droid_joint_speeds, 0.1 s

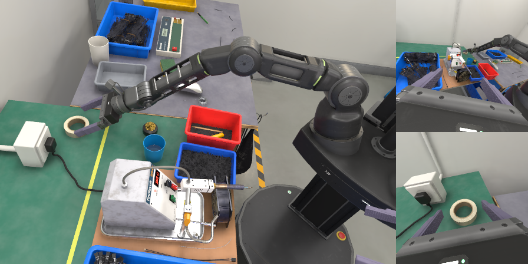R joints 50 62 -3 54 144 10 21, 606 -788 803, 65 -54 -53, -64 -77 0, 110. L joints -11 1 -22 132 61 58 52, 430 55 1083, 24 -89 -39, -96 -27 2, 110. Torso joints 562. Camera 897 -75 1618, -53 -39 -75, -71 69 15

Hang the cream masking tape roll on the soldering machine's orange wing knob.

[0.32, 0.62, 0.92, -0.97, -0.81, -0.49, 0.01, 0.00, 0.00, 0.00, 0.00, 0.00, 0.00, 0.00, 0.00, 0.00, 0.000]
